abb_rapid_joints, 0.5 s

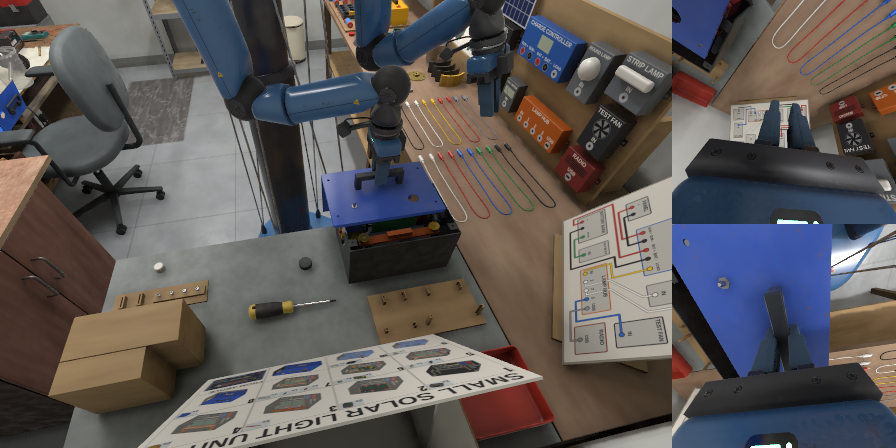R joints -39 6 102 0 -109 -26, 381 29 193, 0 0 -100, -91 42 0, 18. L joints 10 -1 131 0 -108 0, 456 282 317, 37 7 -93, -17 99 0, 16. Torso joints 845. Base. Camera 811 -401 726, -53 37 -76, 58 81 -1
T_ROB_R: MoveAbsJ [-39.2,6.0,102.3,-0.1,-108.6,-26.2], vmax, fine, tool0;
T_ROB_R: g_MoveTo 17.7;
T_ROB_L: MoveAbsJ [9.9,-0.9,131.5,-0.1,-108.4,-0.1], vmax, fine, tool0;
T_ROB_L: g_MoveTo 15.6;
Set_torso [845.0];
Set_base [0.0,0.0,0.0];

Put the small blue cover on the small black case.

T_ROB_R: MoveAbsJ [-40.2,8.7,99.2,0.1,-108.0,-25.2], vmax, fine, tool0;
T_ROB_R: g_MoveTo 0.0;
T_ROB_L: MoveAbsJ [10.1,-1.0,131.5,0.0,-108.3,-0.1], vmax, fine, tool0;
Set_base [-0.1,-0.1,0.0];
